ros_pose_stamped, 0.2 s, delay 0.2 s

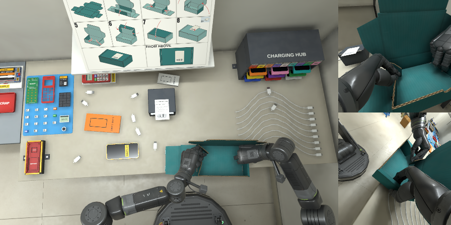R 449 -203 847, 2 -10 -100, -6 99 -10, 4, tips 17 34 123, 23 54 123, 6 52 121, -10 44 55, -22 41 51. L 478 -25 853, 21 -58 -79, -96 4 -28, 0, tips 13 -44 123, 23 -45 124, 5 -49 124, -10 -41 61, -21 -40 55. Base. Camera 421 124 1984, 22 -1 -98, -6 -100 0
right_pose: {position: {x: 0.4490, y: -0.2026, z: 0.8471}, orientation: {x: -0.030, y: 0.998, z: -0.049, w: 0.006}}
right_gripper: {position: 0.0037}
right_thumb: {thumb_x: 0.0170, thumb_y: 0.0344, thumb_z: 0.1228}
right_index: {index_x: 0.0232, index_y: 0.0539, index_z: 0.1228}
right_middle: {middle_x: 0.0059, middle_y: 0.0523, middle_z: 0.1211}
right_ring: {ring_x: -0.0100, ring_y: 0.0437, ring_z: 0.0547}
right_little: {little_x: -0.0219, little_y: 0.0414, little_z: 0.0512}
left_pose: {position: {x: 0.4777, y: -0.0254, z: 0.8534}, orientation: {x: 0.626, y: -0.710, z: 0.300, w: 0.119}}
left_gripper: {position: 0.0000}
left_thumb: {thumb_x: 0.0135, thumb_y: -0.0435, thumb_z: 0.1229}
left_index: {index_x: 0.0233, index_y: -0.0453, index_z: 0.1239}
left_middle: {middle_x: 0.0052, middle_y: -0.0488, middle_z: 0.1242}
left_ring: {ring_x: -0.0097, ring_y: -0.0412, ring_z: 0.0605}
left_little: {little_x: -0.0211, little_y: -0.0401, little_z: 0.0548}
base: {forward: 0.0000, left: 0.0000, turn_left: 0.000}

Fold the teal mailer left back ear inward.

right_pose: {position: {x: 0.4476, y: -0.2031, z: 0.8368}, orientation: {x: -0.030, y: 0.998, z: -0.048, w: 0.000}}
right_gripper: {position: 0.0000}
right_thumb: {thumb_x: 0.0193, thumb_y: 0.0602, thumb_z: 0.1119}
right_index: {index_x: 0.0216, index_y: 0.0459, index_z: 0.1196}
right_middle: {middle_x: 0.0053, middle_y: 0.0471, middle_z: 0.1187}
right_ring: {ring_x: -0.0102, ring_y: 0.0437, ring_z: 0.0560}
right_little: {little_x: -0.0212, little_y: 0.0410, little_z: 0.0521}
left_pose: {position: {x: 0.4982, y: -0.0416, z: 0.8533}, orientation: {x: 0.602, y: -0.720, z: 0.334, w: 0.089}}
left_thumb: {thumb_x: 0.0164, thumb_y: -0.0544, thumb_z: 0.1191}
left_index: {index_x: 0.0217, index_y: -0.0441, index_z: 0.1227}
left_middle: {middle_x: 0.0056, middle_y: -0.0444, middle_z: 0.1219}
left_ring: {ring_x: -0.0107, ring_y: -0.0429, ring_z: 0.0557}
left_little: {little_x: -0.0213, little_y: -0.0416, little_z: 0.0519}
base: {forward: -0.0001, left: 0.0000, turn_left: 0.000}
